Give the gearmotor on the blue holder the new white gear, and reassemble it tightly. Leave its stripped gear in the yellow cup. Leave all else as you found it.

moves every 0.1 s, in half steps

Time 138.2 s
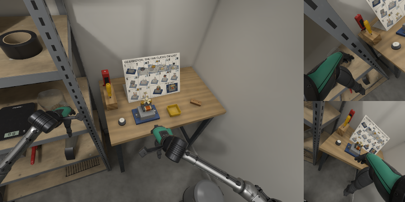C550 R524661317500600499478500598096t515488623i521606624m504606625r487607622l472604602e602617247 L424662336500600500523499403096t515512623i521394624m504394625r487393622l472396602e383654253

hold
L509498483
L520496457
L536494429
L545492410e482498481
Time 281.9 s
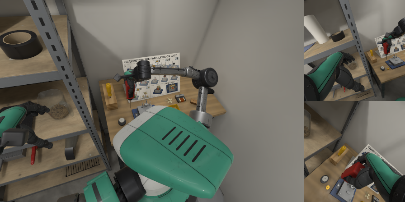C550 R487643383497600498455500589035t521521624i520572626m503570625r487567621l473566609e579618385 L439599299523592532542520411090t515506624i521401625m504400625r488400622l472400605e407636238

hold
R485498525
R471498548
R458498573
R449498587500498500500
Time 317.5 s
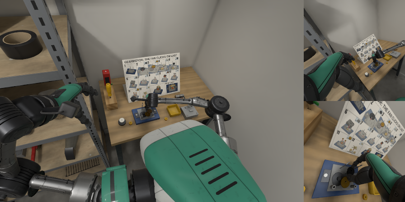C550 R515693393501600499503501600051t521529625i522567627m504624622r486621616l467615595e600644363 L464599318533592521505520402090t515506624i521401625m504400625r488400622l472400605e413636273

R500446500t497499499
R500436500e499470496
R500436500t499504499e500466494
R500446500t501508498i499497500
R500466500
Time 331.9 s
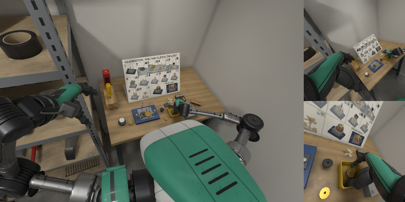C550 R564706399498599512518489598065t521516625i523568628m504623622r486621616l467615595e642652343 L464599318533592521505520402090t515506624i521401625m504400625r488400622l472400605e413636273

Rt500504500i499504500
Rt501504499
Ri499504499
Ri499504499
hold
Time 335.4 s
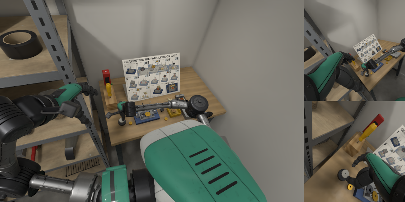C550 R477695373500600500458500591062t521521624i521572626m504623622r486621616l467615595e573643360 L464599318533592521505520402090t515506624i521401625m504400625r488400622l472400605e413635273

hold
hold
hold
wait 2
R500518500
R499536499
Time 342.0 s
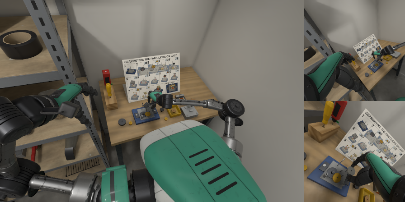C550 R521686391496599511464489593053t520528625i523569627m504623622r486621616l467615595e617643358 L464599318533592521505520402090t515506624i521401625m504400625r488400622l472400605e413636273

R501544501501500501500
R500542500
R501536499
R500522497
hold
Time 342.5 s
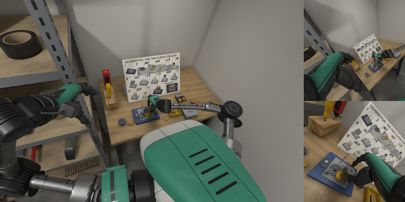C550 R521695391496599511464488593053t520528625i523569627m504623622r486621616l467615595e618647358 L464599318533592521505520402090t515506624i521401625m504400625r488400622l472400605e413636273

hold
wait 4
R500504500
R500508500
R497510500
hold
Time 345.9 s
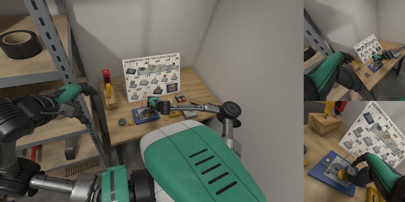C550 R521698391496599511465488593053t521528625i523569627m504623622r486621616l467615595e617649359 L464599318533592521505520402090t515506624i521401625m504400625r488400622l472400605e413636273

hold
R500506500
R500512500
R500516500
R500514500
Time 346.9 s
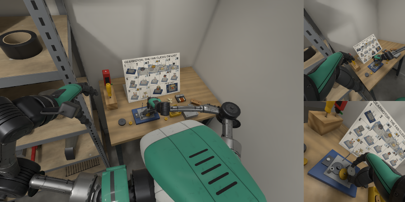C550 R520701391496599511465488593055t521526624i523568627m504623622r486621616l467615595e617650359 L464599318533592521505520402090t515506624i521401625m504400625r488400622l472400605e413636273

Rt505491500i500505500
Rt505489500i501506500
Rt505489501i500503500
Rt502491501i500499500
Rt498496502i500497500
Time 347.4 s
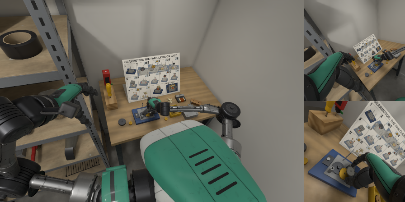C550 R520701391496599511464488593068t525515625i523572627m504623622r486621616l467615595e617650359 L464599318533592521505520402090t515506624i521401625m504400625r488400622l472400605e413636273

Rt494503501
Rt491510500i500499500
Rt491512499
Rt494512499
Rt497510499
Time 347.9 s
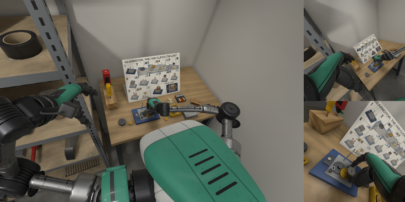C550 R520701390496599511464488593057t517525625i523571627m504623622r486621616l467615595e617651359 L464599317533592521505520402090t515506624i521401625m504400625r488400622l472400605e413636273

Rt501505500
Rt505499500
Rt507492500
Rt507488500
Rt507487499
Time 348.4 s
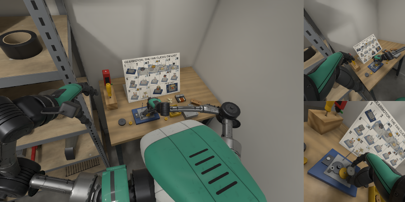C550 R521701391497599511465488593063t523519625i523571627m504623622r486621616l467615595e617650359 L464599318533592521505520402090t515506624i521401625m504400625r488400622l472400605e413636273

Rt506490498
Rt503498498
Rt497508499
R501486499t495510500e501486499
R502462496t492509501
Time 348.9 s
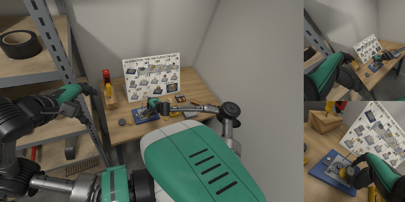C550 R521700391496599511465488593062t523520624i523571627m504623622r486621616l467615595e617650359 L464599318533592521505520402090t515506624i521401625m504400625r488400622l472400605e413636273

R503442494t495509500
R503434492t498503501i499501499
R505432493t501499500i498503499
R507432496
R527446508496500498500i499501499e522474488
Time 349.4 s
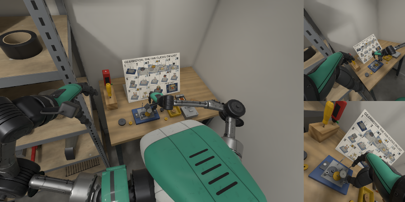C550 R522683389496599511465488593060t520523624i521573626m504623622r486621616l467615595e618643358 L464599318533592521505520402090t515506624i521401625m504400625r488400622l472400605e413636273

R557470530490502495500t501498500e542488481
R581492545486502494500e559502473
R591506550483502494500e559506470
R576526542486502497500
R546554526
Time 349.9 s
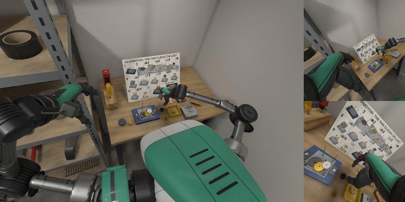C550 R541685399500600499466501594061t521522624i521572625m504623622r486621616l467615595e631643352 L464599318533592521505520402090t515506624i521401625m504400625r488400622l472400605e413636273

R518570511
R504562502
R500540500
R500518500
hold
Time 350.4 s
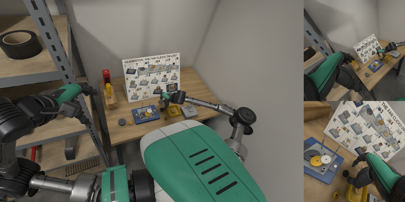C550 R542696400500600500466501594061t521522624i521572625m504623622r486621616l467615595e633648351 L464599318533592521505520402090t515506624i521401625m504400625r488400622l472400605e413636273

hold
hold
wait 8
R500520500
R500538503499500499500
R501544501
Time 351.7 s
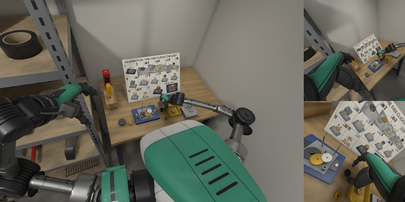C550 R542701400501600499466501594061t521522624i521572625m504623622r486621616l467615595e633650351 L464599318533592521505520402090t515506624i521401625m504400625r488400622l472400605e413636273

R500536503
R500530500
R500524500e500502500
R501514499
R500504500
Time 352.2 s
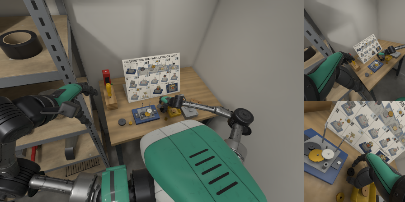C550 R542707400501600499466501594061t521522624i521572625m504623622r486621616l467615595e632652351 L464599318533592521505520402090t515506624i521401625m504400625r488400622l472400605e413635273

hold
hold
Rt500506500i500495500
Rt500508500i501496500
Ri501496500
Ri500496500
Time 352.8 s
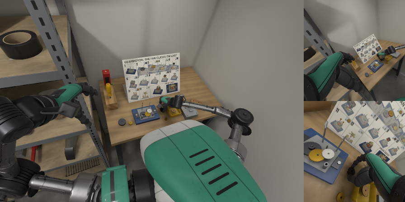C550 R542707400501600499466501594053t521528625i522568625m504623622r486621616l467615595e632652351 L464599318533592521505520402090t515506624i521401625m504400625r488400622l472400605e413636273

Ri500496500
hold
Rt500502500i500496500
Rt500504500i500496500
Rt500505500
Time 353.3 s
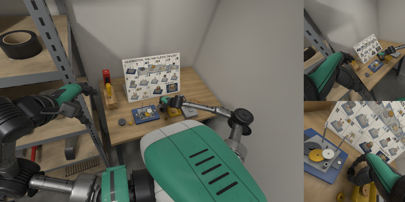C550 R542707400501600499466501594052t521528625i522566626m504623622r486621616l467615595e632652351 L464599318533592521505520402090t515506624i521401625m504400625r488400622l472400605e413636273

Rt500507499
hold
hold
R500484500
R500470500
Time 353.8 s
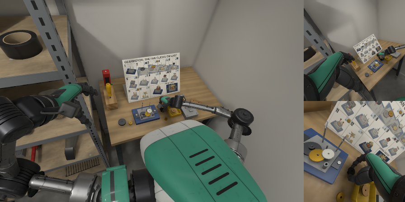C550 R543706400501600499466501594051t520529625i523567627m504623622r486621616l467615595e632651351 L464599318533592521505520402090t515506624i521401625m504400625r488400622l472400605e413636273

R500460500
R500460500
R501462499
R500468500
R500480500
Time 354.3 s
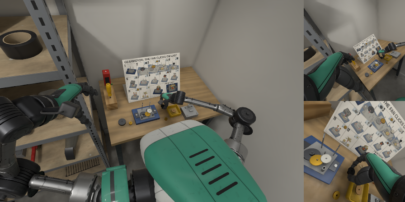C550 R543697400501600499466501594050t520529625i523567627m504623622r486621616l467615595e633649351 L464599318533592521505520402090t515506624i521401625m504400625r488400622l472400605e413636273

R500492500
hold
hold
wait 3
R500474500
R499448499
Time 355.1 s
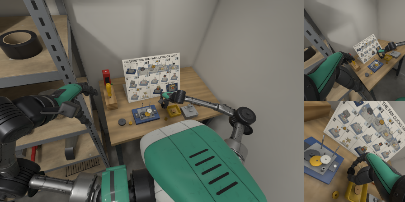C550 R543694400501600499466502594050t520529625i523567627m504623622r486621616l467615595e632648351 L464599318533592521505520402090t515506624i521401625m504400625r488400622l472400605e413636273

R492424497e490468504
R480420493501504499500e477462510
R460440485504516499500e455468522
R439468480506526500500e433474531
R425490477508532500500e418476534
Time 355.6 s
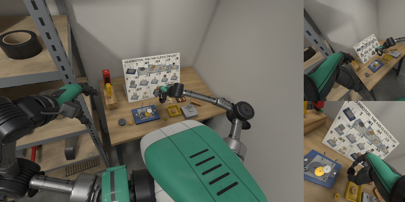C550 R535679398501600501475499597050t520530625i523567627m504623622r486621616l467615595e624640355 L464599318533592521505520402090t515506624i521401625m504400625r488400622l472400605e413636273

R419496476508534500500
R420502475508534500500
R427504477508530500500
R450516484506520500500
R472526490503510500500
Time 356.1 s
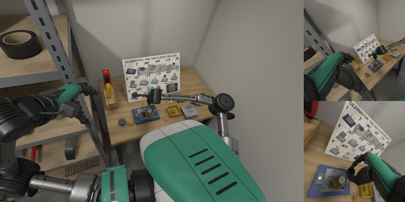C550 R516680393502600508502492600050t520530625i523567627m504623622r486621616l467615595e601637361 L464599318533592521505520402090t515506624i521401625m504400625r488400622l472400605e413635273

R490520498
hold
hold
hold
hold
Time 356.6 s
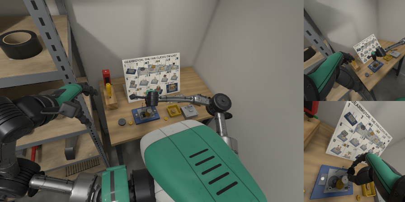C550 R515682392502600508503491600050t520530625i523567627m504623622r486621616l467615595e599638362 L464599318533592521505520402090t515506624i521401625m504400625r488400622l472400605e413636273

hold
hold
R501516499500500503500
R500534497
R500544497e501512501
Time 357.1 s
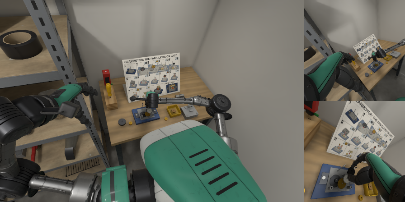C550 R515687392501600508503492600050t520530625i523567627m504623622r486621616l467615595e600640362 L464599318533592521505520402090t515506624i521401625m504400625r488400622l472400605e413636273

R500540500
R500526500
hold
hold
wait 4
R501500501497502500500
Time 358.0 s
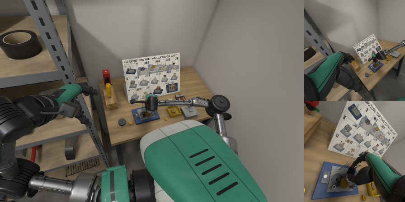C550 R515692392501600508503492600050t520530625i523567627m504623622r486621616l467615595e600642362 L464599318533592521505520402090t515506624i521401625m504400625r488400622l472400605e412635272

R501502501494502500500
R500506500
R500506500
R500504500
R500502500
